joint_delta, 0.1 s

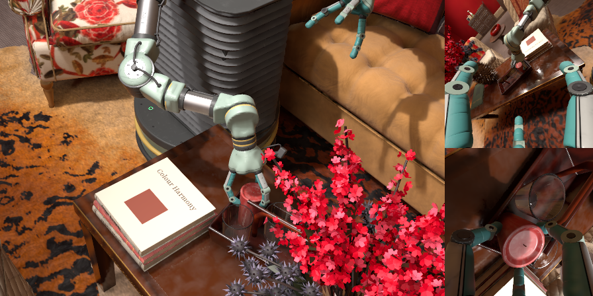R joints 49 43 -55 84 69 -87 123, 613 -347 519, 40 -9 -91, 40 -88 27, 62, tips 0 -40 146, 34 20 146, -33 19 146. L joints 63 37 -49 111 -104 71 -140, 496 10 821, 14 -87 -48, -98 -5 -19, 142, tips 0 82 147, 71 -41 147, -71 -41 147. Torso joints 100. Camera 1271 -1061 1690, -52 47 -72, 64 77 4

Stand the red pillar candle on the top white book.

R500502500505498499503485t500528490i469480486m532482485
